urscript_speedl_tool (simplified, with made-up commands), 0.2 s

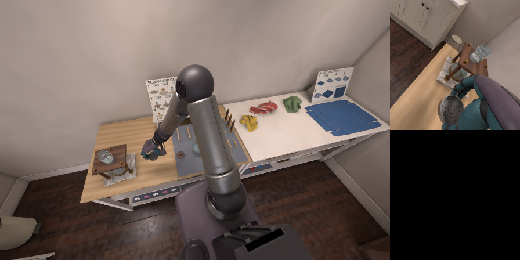R -250 717 346, 0 100 1, -98 0 -20, 52, tips 16 13 124, 24 80 126, 7 80 125, -10 43 56, -22 42 51. Base. Camera 919, 0 80 60, 100 0 0

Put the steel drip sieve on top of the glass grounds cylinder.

speedl(in_tool([-0.029, 0.211, -0.103, 0.04, 0.01, 0.05]), a=5)
rq_move(157)
set_thumb([0.000, 0.000, 0.000])
set_index([0.000, 0.000, 0.000])
set_middle([0.000, 0.000, 0.000])
set_ring([0.000, 0.000, 0.000])
set_little([0.000, 0.000, 0.000])
set_base([0.000, 0.000, 0.00])
